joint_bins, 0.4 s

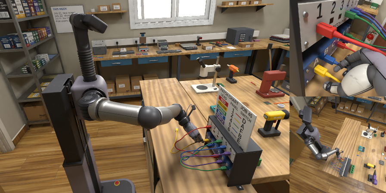R joints 96 35 63 95 47 86 -12, 600 -184 86, 58 3 -82, 5 -100 0, 14, tips 13 22 104, 12 59 105, 6 37 61, -8 34 55. Torso joints 833. Base. Camera 251 -867 737, 8 88 -47, 99 -11 -4

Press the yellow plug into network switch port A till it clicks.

133 140 114 167 93 87 106 40 128 128 128 128 128 128 128 128 128 128 128 128 128 128 128 128
